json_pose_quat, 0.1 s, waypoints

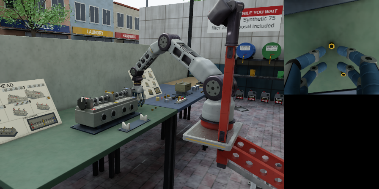R 930 -232 43, -2 -7 -100, 99 -14 -1, 21, tips 19 -18 146, 18 18 147, -18 19 146, -18 -18 147. Base. Camera 56 1088 441, 53 -83 -20, -84 -54 2
{"arm": {"position": [0.930, -0.232, 0.043], "rotation": [0.020, 0.753, 0.657, -0.028], "gripper": 0.021, "thumb": [0.019, -0.018, 0.146], "index": [0.018, 0.018, 0.147], "middle": [-0.018, 0.019, 0.146], "ring": [-0.018, -0.018, 0.147]}, "base": [0.000, 0.000, 0.000]}

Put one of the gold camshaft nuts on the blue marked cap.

{"arm": {"position": [0.930, -0.232, 0.020], "rotation": [0.020, 0.764, 0.644, -0.028], "gripper": 0.012, "thumb": [0.019, -0.014, 0.146], "index": [0.018, 0.013, 0.147], "middle": [-0.018, 0.015, 0.146], "ring": [-0.018, -0.013, 0.147]}, "base": [0.000, 0.001, 0.000]}
